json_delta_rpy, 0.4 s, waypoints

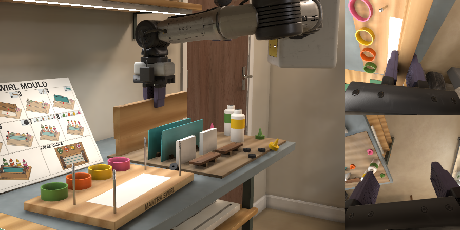R 250 -500 396, 0 0 -100, -49 -87 0, 94. L 445 430 228, 0 -1 -100, -92 40 0, 18. Base. Camera 305 1608 388, 8 -98 -16, -100 -8 0

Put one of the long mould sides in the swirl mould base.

{"right": {"position": {"x": 0.2, "y": 0.1, "z": 0.0}, "rotation": {"roll": 0.1, "pitch": -0.3, "yaw": 0.0}}, "left": {"position": {"x": -6.1, "y": 98.6, "z": 1.7}, "rotation": {"roll": 0.1, "pitch": 0.0, "yaw": 1.2}, "grip": 0.10}, "base": {"forward": 0.1, "left": 0.1, "turn_left": 0.0}}
